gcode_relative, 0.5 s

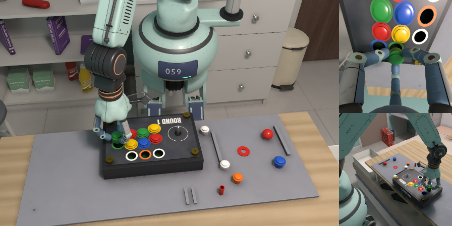R 423 -197 881, 0 0 -100, 95 -32 0, 29, tips 0 -22 146, 19 12 146, -19 11 146. Base. Camera 1059 -87 1583, -71 4 -70, 5 100 1

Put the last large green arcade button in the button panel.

G91 G1 X-0.4 Y0.4 Z-19.7 A0.0 B0.0 C0.0 S14.0
